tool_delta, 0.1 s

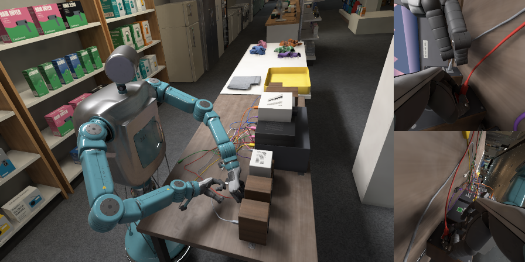R 33 762 701, 87 43 -24, 27 0 96, 26, tips 16 18 107, 17 75 108, 6 44 74. L 118 787 687, 57 79 -23, 38 0 93, 1, tips 21 -35 107, 19 -56 108, 6 -45 62. Base. Camera 830, -6 52 85, 99 12 0

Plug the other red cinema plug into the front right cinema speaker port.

R505512523500500500494t500504499i500495500m500500501 L498500500500500500499t501473478i506526478m500500500 B500500500
